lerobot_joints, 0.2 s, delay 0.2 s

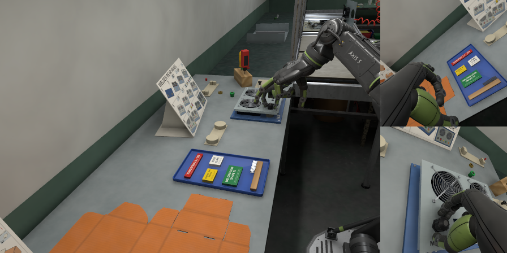R joints 95 57 -110 114 49 -75 96, 495 -282 70, -2 1 -100, 88 -48 -2, 32, tips 15 23 124, 23 70 126, 6 70 125, -10 40 66, -21 39 59. L joints 126 69 -90 123 90 -89 54, 403 266 329, -1 -1 -100, -100 1 1, 61, tips 14 -6 125, 19 -31 88, 4 -132 119, -9 -33 68, -19 -34 62. Torso joints 429. Base. Camera 373 1095 690, 33 -82 -47, -94 -34 -7
{"right_j1.pos": 95.4, "right_j2.pos": 56.7, "right_j3.pos": -110.4, "right_j4.pos": 114.2, "right_j5.pos": 48.7, "right_j6.pos": -75.0, "right_j7.pos": 96.3, "right_grip.pos": 34, "right_thumb_x.pos": 14.6, "right_thumb_y.pos": 22.9, "right_thumb_z.pos": 124.0, "right_index_x.pos": 23.4, "right_index_y.pos": 70.0, "right_index_z.pos": 125.7, "right_middle_x.pos": 5.8, "right_middle_y.pos": 70.5, "right_middle_z.pos": 125.3, "right_ring_x.pos": -9.7, "right_ring_y.pos": 40.4, "right_ring_z.pos": 66.0, "right_little_x.pos": -21.3, "right_little_y.pos": 38.9, "right_little_z.pos": 59.5, "left_j1.pos": 126.4, "left_j2.pos": 69.0, "left_j3.pos": -90.4, "left_j4.pos": 123.1, "left_j5.pos": 90.1, "left_j6.pos": -89.1, "left_j7.pos": 53.8, "left_grip.pos": 63, "left_thumb_x.pos": 13.7, "left_thumb_y.pos": -5.6, "left_thumb_z.pos": 124.8, "left_index_x.pos": 19.4, "left_index_y.pos": -30.8, "left_index_z.pos": 87.7, "left_middle_x.pos": 4.4, "left_middle_y.pos": -131.7, "left_middle_z.pos": 118.6, "left_ring_x.pos": -9.2, "left_ring_y.pos": -32.8, "left_ring_z.pos": 67.7, "left_little_x.pos": -19.4, "left_little_y.pos": -33.7, "left_little_z.pos": 61.6, "t1.pos": 429.3, "forward.pos": 0.0, "left.pos": 0.0, "turn_left.pos": 0.0}

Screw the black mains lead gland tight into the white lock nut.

{"right_j1.pos": 100.4, "right_j2.pos": 66.4, "right_j3.pos": -115.3, "right_j4.pos": 111.0, "right_j5.pos": 63.5, "right_j6.pos": -44.4, "right_j7.pos": 44.4, "right_grip.pos": 33, "right_thumb_x.pos": 14.8, "right_thumb_y.pos": 23.1, "right_thumb_z.pos": 124.0, "right_index_x.pos": 23.3, "right_index_y.pos": 69.9, "right_index_z.pos": 125.8, "right_middle_x.pos": 5.8, "right_middle_y.pos": 70.9, "right_middle_z.pos": 125.3, "right_ring_x.pos": -9.7, "right_ring_y.pos": 40.5, "right_ring_z.pos": 65.4, "right_little_x.pos": -21.2, "right_little_y.pos": 38.7, "right_little_z.pos": 59.7, "left_j1.pos": 126.7, "left_j2.pos": 68.6, "left_j3.pos": -90.2, "left_j4.pos": 122.4, "left_j5.pos": 90.5, "left_j6.pos": -89.6, "left_j7.pos": 53.6, "left_grip.pos": 63, "left_thumb_x.pos": 13.8, "left_thumb_y.pos": -5.3, "left_thumb_z.pos": 124.8, "left_index_x.pos": 19.4, "left_index_y.pos": -30.8, "left_index_z.pos": 87.6, "left_middle_x.pos": 4.4, "left_middle_y.pos": -131.7, "left_middle_z.pos": 118.7, "left_ring_x.pos": -9.7, "left_ring_y.pos": -32.6, "left_ring_z.pos": 67.1, "left_little_x.pos": -18.4, "left_little_y.pos": -33.8, "left_little_z.pos": 62.1, "t1.pos": 424.8, "forward.pos": 0.0, "left.pos": 0.1, "turn_left.pos": 0.0}
